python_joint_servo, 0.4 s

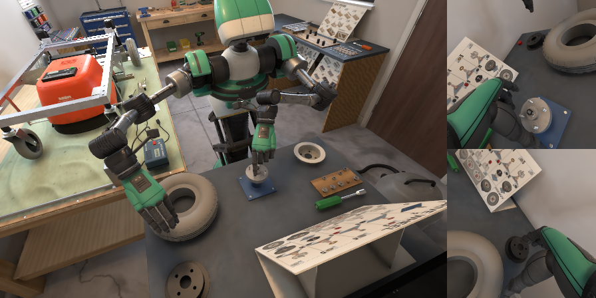R joints 86 64 -55 64 93 -77 -30, 599 -460 190, 0 0 -100, 89 46 0, 96, tips 15 -10 124, 21 99 126, 4 104 126, -12 104 122, -28 102 103. L joints 80 11 -66 98 47 -85 45, 493 -122 138, 0 -2 -100, -85 52 -1, 70, tips 16 11 123, 15 -105 124, 7 -43 74, -10 -40 66, -21 -39 59. Torso joints 225. Base. Camera 950 -368 690, -70 19 -69, 33 94 -7
right.servo_j([1.504, 1.111, -0.953, 1.121, 1.617, -1.349, -0.530])
right.gripper.move(0.096)
right.move_thumb(0.015, -0.010, 0.124)
right.move_index(0.021, 0.099, 0.126)
right.move_middle(0.004, 0.104, 0.126)
right.move_ring(-0.012, 0.104, 0.122)
right.move_little(-0.028, 0.102, 0.103)
left.servo_j([1.395, 0.187, -1.159, 1.715, 0.812, -1.482, 0.789])
left.gripper.move(0.070)
left.move_thumb(0.016, 0.011, 0.123)
left.move_index(0.015, -0.105, 0.124)
left.move_middle(0.007, -0.043, 0.074)
left.move_ring(-0.010, -0.040, 0.066)
left.move_little(-0.021, -0.039, 0.059)
torso.move(0.225)
base.move(0.000, 0.000, 0.000)

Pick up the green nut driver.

right.move_thumb(0.015, -0.010, 0.123)
right.move_index(0.021, 0.103, 0.125)
left.servo_j([1.405, 0.189, -1.148, 1.713, 0.820, -1.494, 0.789])
left.gripper.move(0.059)
left.move_thumb(0.015, 0.000, 0.125)
left.move_index(0.015, -0.099, 0.126)
left.move_ring(-0.010, -0.040, 0.065)
